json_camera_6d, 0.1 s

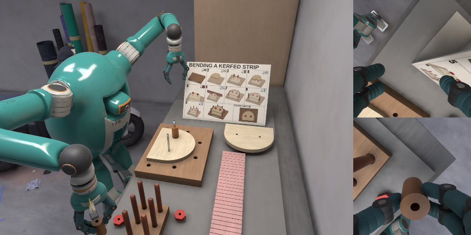R -218 295 704, 6 85 53, -86 31 -40, 18, tips 0 -17 144, 12 18 146, -12 18 146. L 1 -197 1276, 5 84 54, 93 -24 29, 62, tips 0 40 146, 12 -39 147, -12 -39 147. Base. Camera 739, -6 -84 -53
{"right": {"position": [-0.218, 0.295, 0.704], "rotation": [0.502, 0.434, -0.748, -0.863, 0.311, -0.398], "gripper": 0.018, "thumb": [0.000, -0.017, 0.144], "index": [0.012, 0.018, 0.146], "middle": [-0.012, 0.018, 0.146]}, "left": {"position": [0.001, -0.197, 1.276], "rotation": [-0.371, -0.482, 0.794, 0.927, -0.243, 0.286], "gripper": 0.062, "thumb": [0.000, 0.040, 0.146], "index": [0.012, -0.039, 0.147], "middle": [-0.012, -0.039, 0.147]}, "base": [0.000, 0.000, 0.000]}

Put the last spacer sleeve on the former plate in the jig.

{"right": {"position": [-0.217, 0.248, 0.681], "rotation": [0.502, 0.436, -0.747, -0.863, 0.310, -0.399], "gripper": 0.003, "thumb": [0.000, 0.001, 0.137], "index": [0.012, 0.002, 0.140], "middle": [-0.012, 0.002, 0.140]}, "left": {"position": [0.001, -0.197, 1.276], "rotation": [-0.371, -0.482, 0.794, 0.927, -0.242, 0.286], "gripper": 0.062, "thumb": [0.000, 0.040, 0.146], "index": [0.012, -0.038, 0.147], "middle": [-0.012, -0.039, 0.146]}, "base": [0.000, 0.000, 0.000]}
